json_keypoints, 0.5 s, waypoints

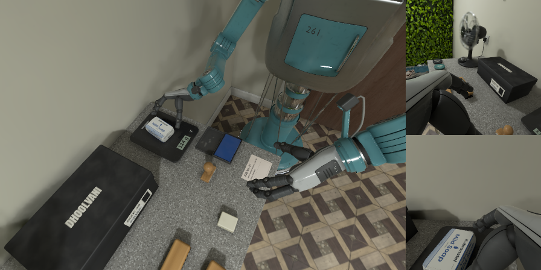R 560 -401 928, 75 -8 -65, -11 -99 0, 96, tips 14 -11 123, 21 103 125, 4 106 126. L 664 -20 1103, -14 -72 -68, -99 14 5, 96, tips 15 12 123, 21 -106 124, 4 -106 125. Camera 888 -46 1512, -47 -28 -84, -48 88 -3
{"right": {"points": [469.9, -391.9, 1007.0, 566.4, -343.6, 928.7, 553.9, -458.9, 928.2], "thumb": [14.1, -11.4, 122.8], "index": [21.0, 102.9, 125.1], "middle": [4.3, 105.7, 125.6]}, "left": {"points": [680.5, 65.7, 1185.2, 606.4, -12.1, 1106.4, 721.1, -28.7, 1100.4], "thumb": [15.2, 12.0, 122.9], "index": [21.2, -105.8, 124.1], "middle": [4.4, -106.2, 125.4]}}

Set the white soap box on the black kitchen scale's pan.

{"right": {"points": [416.9, -386.9, 1068.9, 513.1, -338.6, 990.7, 501.3, -453.1, 990.2], "thumb": [14.6, -12.2, 122.3], "index": [21.0, 105.9, 124.1], "middle": [4.4, 106.5, 125.5]}, "left": {"points": [679.5, 65.5, 1184.8, 605.8, -12.6, 1105.9, 720.5, -28.9, 1100.2], "thumb": [14.8, 11.7, 122.9], "index": [21.1, -105.8, 123.5], "middle": [4.5, -106.4, 125.4]}}
